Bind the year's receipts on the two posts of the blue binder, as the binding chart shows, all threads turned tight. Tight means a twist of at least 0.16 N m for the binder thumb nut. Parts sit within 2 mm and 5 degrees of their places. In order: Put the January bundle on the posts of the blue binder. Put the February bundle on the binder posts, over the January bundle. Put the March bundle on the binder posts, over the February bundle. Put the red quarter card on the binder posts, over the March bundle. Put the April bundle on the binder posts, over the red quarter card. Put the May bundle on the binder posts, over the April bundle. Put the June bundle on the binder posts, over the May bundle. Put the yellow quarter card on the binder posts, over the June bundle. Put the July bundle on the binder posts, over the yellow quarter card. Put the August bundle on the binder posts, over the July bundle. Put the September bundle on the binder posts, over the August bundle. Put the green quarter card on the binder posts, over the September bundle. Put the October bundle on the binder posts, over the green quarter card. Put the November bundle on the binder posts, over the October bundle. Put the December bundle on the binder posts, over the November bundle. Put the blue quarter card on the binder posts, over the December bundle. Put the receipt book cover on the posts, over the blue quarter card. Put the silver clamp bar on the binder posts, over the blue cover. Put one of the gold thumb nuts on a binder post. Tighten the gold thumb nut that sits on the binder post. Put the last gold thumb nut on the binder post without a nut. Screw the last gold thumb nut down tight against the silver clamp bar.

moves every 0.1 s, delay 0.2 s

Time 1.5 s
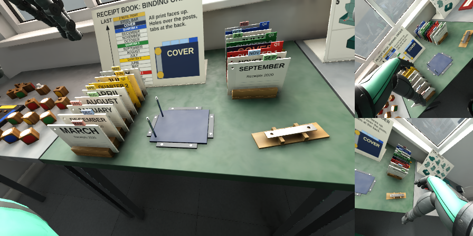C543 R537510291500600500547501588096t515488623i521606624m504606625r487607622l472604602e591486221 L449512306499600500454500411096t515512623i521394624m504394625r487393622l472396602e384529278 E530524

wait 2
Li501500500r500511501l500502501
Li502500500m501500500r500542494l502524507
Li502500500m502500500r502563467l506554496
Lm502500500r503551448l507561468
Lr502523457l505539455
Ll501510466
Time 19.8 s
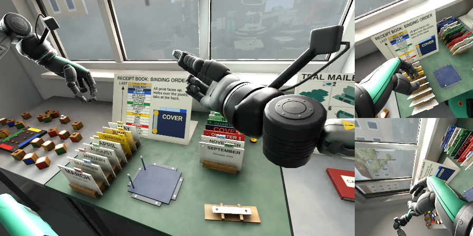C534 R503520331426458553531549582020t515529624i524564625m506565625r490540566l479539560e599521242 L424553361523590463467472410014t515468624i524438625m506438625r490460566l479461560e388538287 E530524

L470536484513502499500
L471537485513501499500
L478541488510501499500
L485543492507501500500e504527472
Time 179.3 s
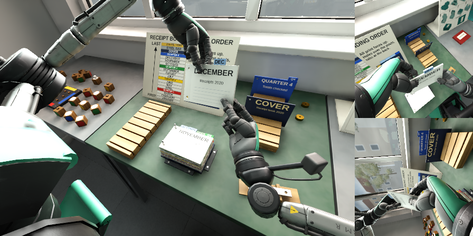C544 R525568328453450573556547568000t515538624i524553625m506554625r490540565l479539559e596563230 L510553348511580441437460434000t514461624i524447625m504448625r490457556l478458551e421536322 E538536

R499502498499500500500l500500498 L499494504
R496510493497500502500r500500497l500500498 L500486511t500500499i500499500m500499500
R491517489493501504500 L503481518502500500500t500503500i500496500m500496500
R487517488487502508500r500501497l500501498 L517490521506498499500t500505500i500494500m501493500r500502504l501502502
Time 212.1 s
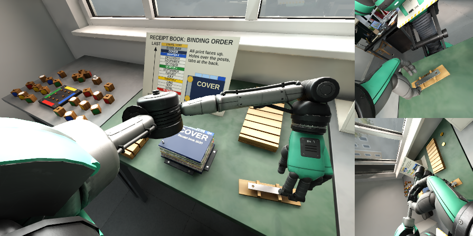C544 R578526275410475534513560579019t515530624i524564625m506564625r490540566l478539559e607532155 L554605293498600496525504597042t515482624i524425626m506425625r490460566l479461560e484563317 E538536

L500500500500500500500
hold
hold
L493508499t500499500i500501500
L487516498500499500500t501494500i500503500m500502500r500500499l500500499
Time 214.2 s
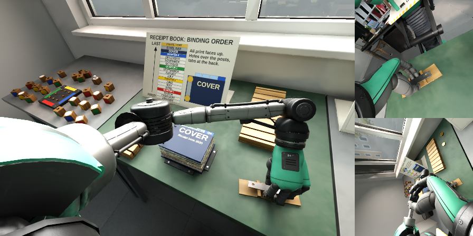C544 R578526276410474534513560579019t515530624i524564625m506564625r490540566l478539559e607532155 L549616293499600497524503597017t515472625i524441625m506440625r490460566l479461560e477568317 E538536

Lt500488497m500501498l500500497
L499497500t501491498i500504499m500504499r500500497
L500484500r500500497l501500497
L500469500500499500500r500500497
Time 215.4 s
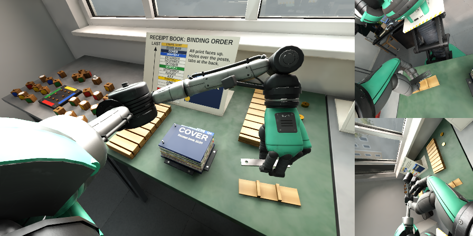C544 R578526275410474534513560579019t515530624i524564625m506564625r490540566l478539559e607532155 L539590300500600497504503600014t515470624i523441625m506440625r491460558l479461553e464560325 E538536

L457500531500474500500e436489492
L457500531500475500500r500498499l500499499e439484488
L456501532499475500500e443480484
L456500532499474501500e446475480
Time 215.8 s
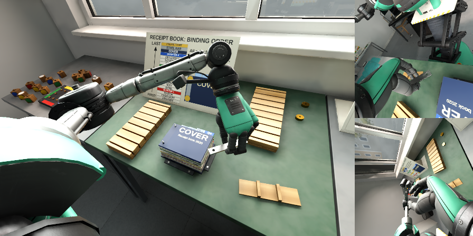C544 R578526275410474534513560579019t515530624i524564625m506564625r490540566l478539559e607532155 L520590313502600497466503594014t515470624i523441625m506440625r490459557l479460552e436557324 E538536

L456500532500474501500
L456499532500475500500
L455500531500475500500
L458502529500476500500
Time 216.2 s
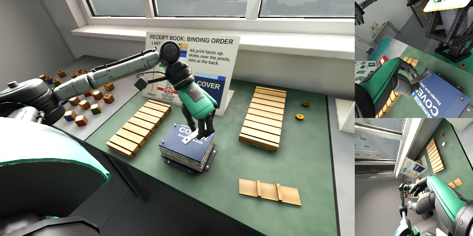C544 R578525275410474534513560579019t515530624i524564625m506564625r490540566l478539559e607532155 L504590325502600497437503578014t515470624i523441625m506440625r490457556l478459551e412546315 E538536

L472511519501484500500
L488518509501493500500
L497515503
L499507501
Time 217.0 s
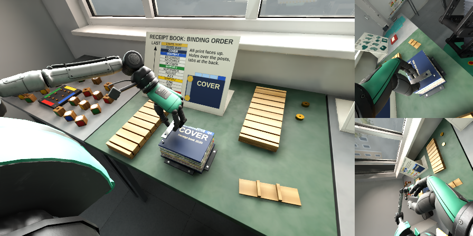C544 R578525275410474534513560579019t515530624i524564625m506564625r490540566l478539559e607532155 L485596339503600499413503548014t515470624i523441625m506440625r490457556l478459551e399533305 E538536

L496501496500499500500
L491502493500497500500
L491504494
L494505495500498500500
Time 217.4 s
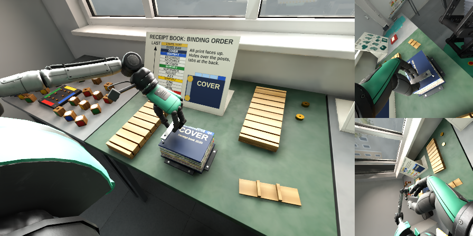C544 R578525275410474534513560579019t515530624i524564625m506564625r490540566l478539559e607532155 L484596338503600499412503547014t515470624i523441625m506440625r490457556l478459551e399533304 E538536

L497506498
R500500500 L499505500
L500505500
L500505499
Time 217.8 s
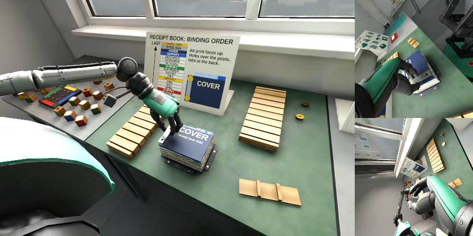C544 R578525275410474534513560579019t515530624i524564625m506564625r490540566l478539559e607532155 L482598336503600499411503545014t515470624i523441625m506440625r490457556l478459551e397529302 E538536

L500505499
L500505500
hold
hold
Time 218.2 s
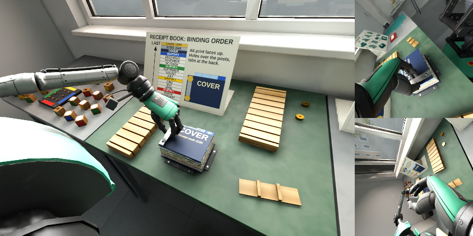C544 R578525275410474534513560579019t515530624i524564625m506564625r490540566l478539559e607532155 L482601336503600499411503545014t515470624i523441625m506440625r490457556l478459551e397530303 E538536

hold
Lt500494499i500503499m500502499
Lt500498500i500501500m500501500
Lt500501500i500499500m500499500
Li500498500m500499500
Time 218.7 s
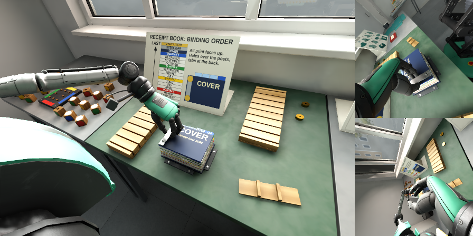C544 R578525275410474534513560579019t515530624i524564625m506564625r490540566l478539559e607532155 L482601336503600499411504545014t515470624i523441625m506440625r490457556l478459551e398530303 E538536

L500500500m500499500
L501500499m500499500
L502500499
hold
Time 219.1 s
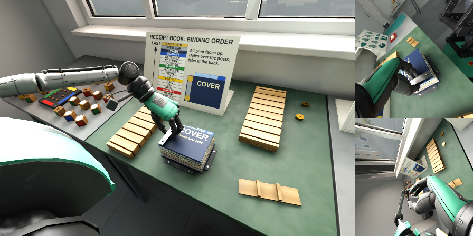C544 R578525275410474534513560579019t515530624i524564625m506564625r490540566l478539559e607532155 L482601336503600499411504545017t515472625i524440625m507439625r490457556l478459551e398530303 E538536

L498500501
L496500502i500498501
L496500502t500502500i500496501m500498500
L498499500t500503500i499495500m500496500
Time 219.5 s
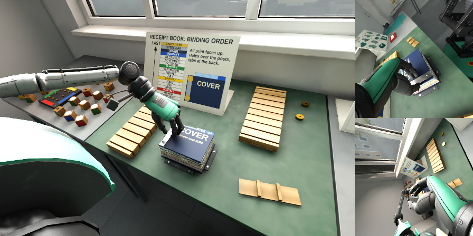C544 R578525275410474534513560579019t515530624i524564625m506564625r490540566l478539559e607532155 L482601336503600499411503545018t515471625i524439625m507439625r490457556l478459551e398530303 E538536

L500497499t500501500i499497500m500498500
L502493499t500502500i500495500m500496500r500502502l500501502
L502489500t500501500i501497500r500503504l500502505
L501483500i501498500r500502506l500501504
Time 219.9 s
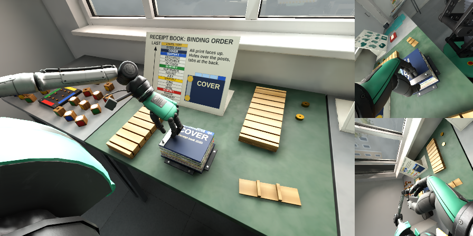C544 R578525275410474534513560579019t515530624i524564625m506564625r490540566l478539559e607532155 L481601336503600499411503545023t515473625i523435625m507436625r490457556l478459551e397530302 E538536

L501480500
L500486499m500499500l501500502
L500495499r500500502
Lr500500502
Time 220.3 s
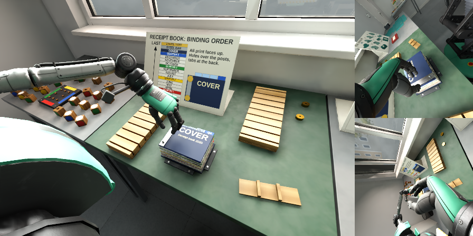C544 R578525275410474534513560579019t515530624i524564625m506564625r490540566l478539559e607532155 L482594336503600499411503545027t515474625i524432626m507433625r490460562l478460555e397528302 E538536

Lr500500502l500500502
Lr500500502
Lr500500502l500500502
B501497497
B504487489
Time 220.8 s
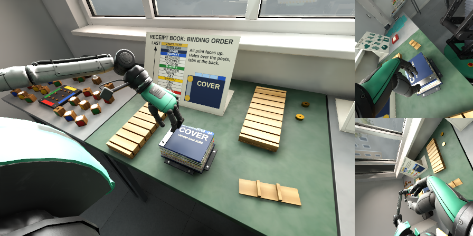C544 R578525275410474534513560579019t515530624i524564625m506564625r490540566l478539559e607532155 L482593336503600499411503545028t515474625i524432626m507432625r490460565l478460558e397528301 E538536

B507474479
B510462468
B513451459
B515444454
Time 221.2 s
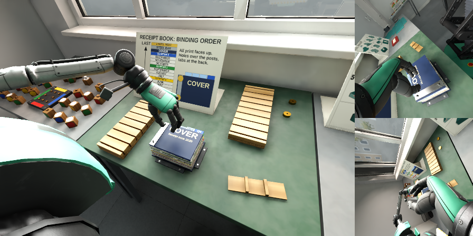C545 R578525275410475534513560579019t515530624i524564625m506564625r490540566l478539559e607532157 L482593336504600498411504545028t515474625i524432626m507432625r490460566l478461559e395528300 E538536

B515441451
B515442451
B514446455
B512454461
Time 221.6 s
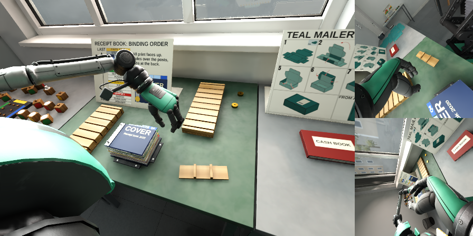C544 R578525275410474535513560579019t515530624i524564625m506564625r490540566l478539559e605532158 L482593336503600499411503545028t515474625i524432626m507432625r490460566l478461559e391528300 E538536

B510464470
B507477481
B503490492
hold
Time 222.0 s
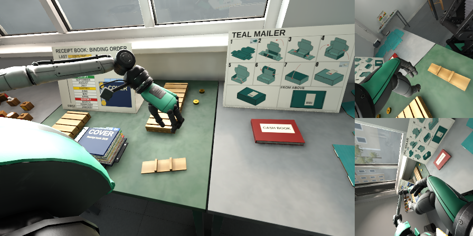C544 R578526275410474535513560579019t515530624i524564625m506564625r490540566l478539559e605532157 L482593336502600499411503545028t515474625i524432626m507432625r490460566l478461559e394528302 E538536

hold
hold
hold
hold
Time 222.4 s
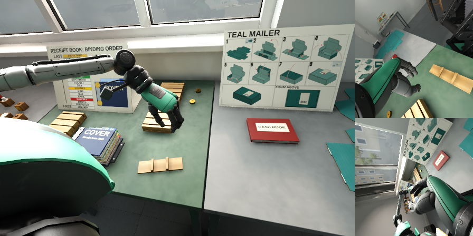C544 R578525275410475534513560579019t515530624i524564625m506564625r490540566l478539559e608532155 L482593336503600499411504545028t515474625i524432626m507432625r490460566l478461559e397528301 E538536

hold
hold
E504500
E522499
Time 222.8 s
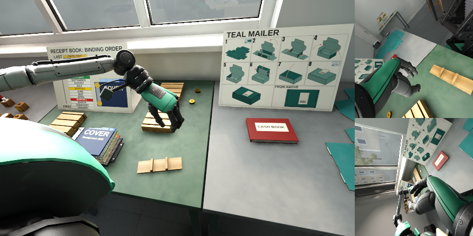C544 R578525275410474534513560579019t515530624i524564625m506564625r490540566l478539559e607532155 L482593336503600499411503545028t515474625i524432626m507432625r490460566l478461559e396528301 E538536

E552498
E584496
E605495
E608495
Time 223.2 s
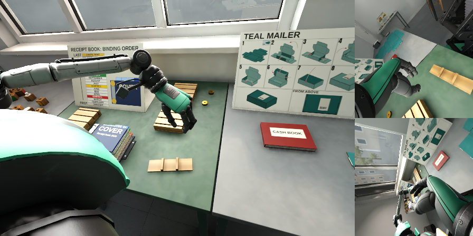C544 R581526269413474541519560578019t515530624i524564625m506564625r490540566l478539559e601533147 L490593337503600499415503552028t515474625i524432626m507432625r490460566l478461559e403528309 E542536

E589496
E556497
hold
hold
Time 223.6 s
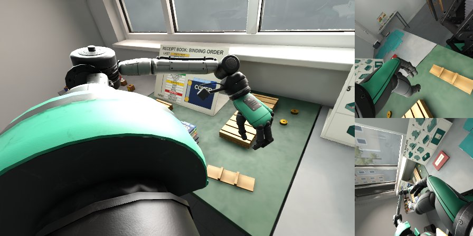C538 R592528228441474577552560560019t515530624i524564625m506564625r490540566l478539559e554535110 L542595330502600497448503585028t515474625i524432626m507432625r490460566l478461559e451530345 E569534

hold
hold
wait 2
L512502508500493500500
L525504516500486500500t500501500i500499500m500499500
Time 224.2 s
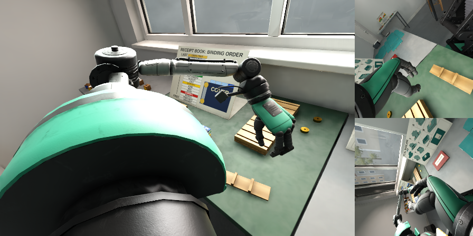C537 R592528222446474580556560557019t515530624i524564625m506564625r490540566l478539559e547535107 L548596327502600497453503588028t515474625i524432626m507432625r490460566l478461559e458531347 E573534

L535505522500480501500
L541506525500477501500t500502500m500498500
L544506526501475500500i500499500
L544506526501475500500i500499500
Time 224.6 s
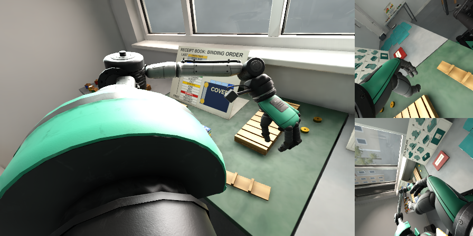C537 R591528222446474580556560557019t515530624i524564625m506564625r490540566l478539559e547535107 L557597333501600497438503578029t515475625i524431626m507431625r490460566l478461559e462536349 E573534

L544506527501475500500t500501500i500499500
L544506527501475500500t500501500i500498500m500499500
L544506527502475500500i500499500
L544506527502475500500t500502500i500498500m500498500
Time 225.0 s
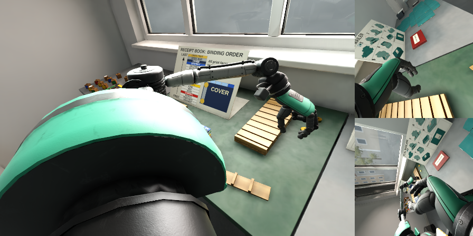C537 R591528222446475580556560557019t515530624i524564625m506564625r490540566l478539559e547535107 L575600345501600498414502551032t515476625i524430626m507430625r490460566l478461559e473547350 E573534

L544505527502475500500i500499500
L544505527502475500500i500499500e539509492
L544505526502475500500
L544504527502475499500t500501500i500499500m500499500
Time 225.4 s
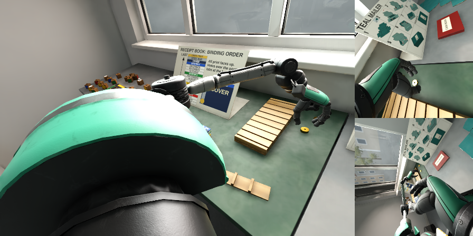C537 R591528222446475580556560557019t515530624i524564625m506564625r490540566l478539559e547535107 L593603356500600498401501517035t515478624i524428626m507428625r490460566l478461559e488556348 E573534

L544506527502474499500
L541507526502475500500
L527512516502480500500
L512517507502485499500
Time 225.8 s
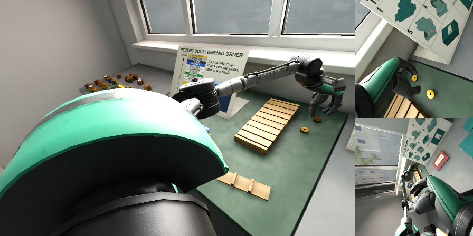C537 R592528222446474580556560557019t515530624i524564625m506564625r490540566l478539559e547535107 L610606367500600498401500485036t515479624i524428626m507427625r490460566l478461559e508558342 E573534

L503514503502491499500
L501507501501495500500
L500502501501498500500
hold
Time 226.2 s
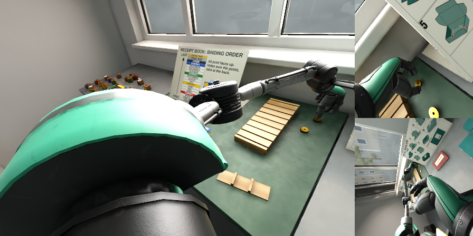C537 R592528222446474580556560557019t515530624i524564625m506564625r490540566l478539559e547535107 L619612372500600499409500458037t515479624i524427626m507427625r490460566l478461559e517559336 E573534

L500500500
hold
hold
hold
hold
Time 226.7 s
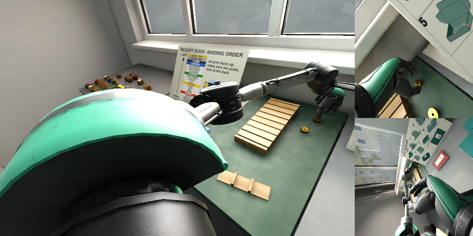C537 R592528222446474580556560557019t515530624i524564625m506564625r490540566l478539559e547535107 L619613373500600500410500457037t515479624i524427626m507427625r490460566l478461559e518559336 E573534

hold
L501500499
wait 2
L500499500
hold
L498503502
L496510506
L495514507500499500500
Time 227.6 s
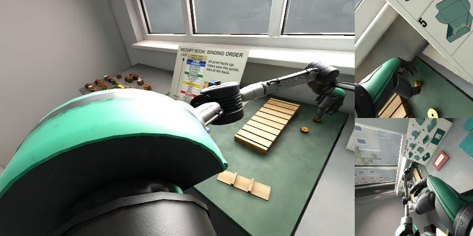C537 R592528222446474580556560557019t515530624i524564625m506564625r490540566l478539559e547535107 L620613373500600500410500457037t515479624i524427626m507427625r490460566l478461559e518559336 E573534

L495514505
L497512503t500499500i500502500m500502500
L499510502
L500508500
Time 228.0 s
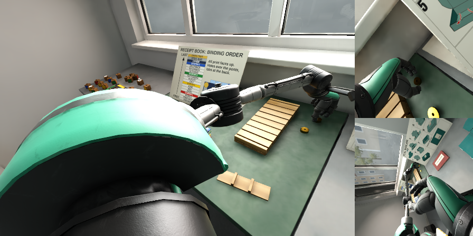C537 R592528222446474580556560557019t515530624i524564625m506564625r490540566l478539559e547535107 L618618375500600500410500456037t515479624i524427626m507427625r490460566l478461559e518561335 E573534

hold
hold
hold
Lt500495500i500506500m500505500
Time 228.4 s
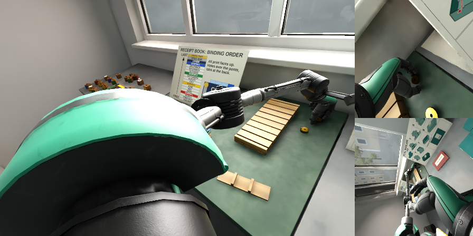C537 R592528222446474580556560557019t515530624i524564625m506564625r490540566l478539559e547535107 L618621375500600500410500456034t515478624i524429626m507429625r490460566l478461559e518562335 E573534

hold
Lt500495500i500506500m500505500
Lt500495500i500504500m500505500
Lt500497499i500503499m500502499
Lt501485495i499509497m499507497r500500498l501500499
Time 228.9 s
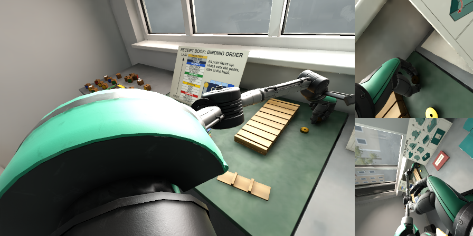C537 R592528222446474580556560557019t515530624i524564625m506564625r490540566l478539559e547535107 L618621375500600500410500456025t515473624i524435626m507434625r490460566l478461559e518562335 E573534

Lt502477492i498512496m499510496r500500497l501500497
Lt502479493
L500491500t502483495i498510497m500509497r500500497
L500475500i498509497r500500497l500500498
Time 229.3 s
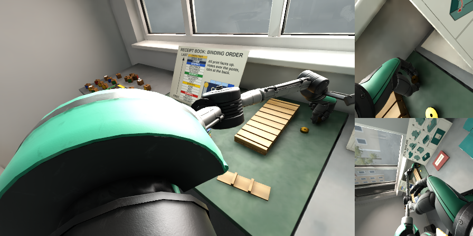C537 R592528222446474580556560557019t515530624i524564625m506564625r490540566l478539559e547535107 L618622375500600500410500456017t515469623i524438625m506436624r490460564l479460558e518562335 E573534

L498460499t502485495m500507497l500500498e490485512
L495451496t502486496i499507498m500506498r500500497l500499498
L486457487t501487496l500499498
L473472475499500500500t501486496r500499497l500499498
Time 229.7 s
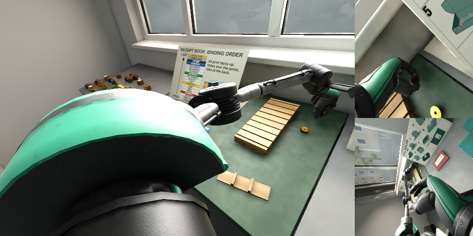C537 R592528222446474580556560557019t515530624i524564625m506564625r490540566l478539559e547535107 L617612375500600500410500456017t515469624i524438625m506437625r490460561l479460555e516559337 E573534

L462488466t501485496i498508498m500507497l500499498
L458496463l500499498
L462499465t501487496i498507498r500499499
L469500471i499507498m500506498
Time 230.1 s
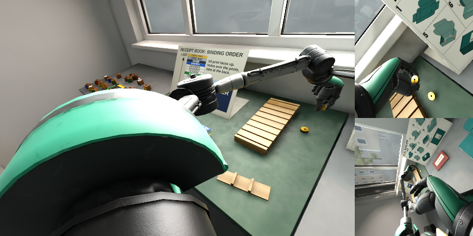C537 R591528222446474580556560557019t515530624i524564625m506564625r490540566l478539559e547535107 L607599366501600501410501456017t515469624i524438625m506436625r490459558l478459552e501556345 E573534

L480500481t501489497i499506498m500505498r499499499
L491501492r499499499
L497501498t501492498i499505499m500504499
L500500500499500500500t501494498i499503499m500503499r500499499
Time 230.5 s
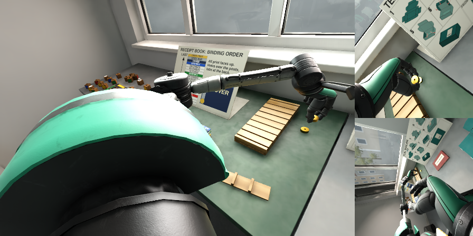C537 R591528222446474580556560557019t515530624i524564625m506564625r490540566l478539559e547535107 L594599354501600501410501456018t515470624i524438625m506436625r490458557l478458551e488553349 E573534

L500499500
hold
Lt500492498 B500500503
Lt500490497i500506498m500505498 B500500514
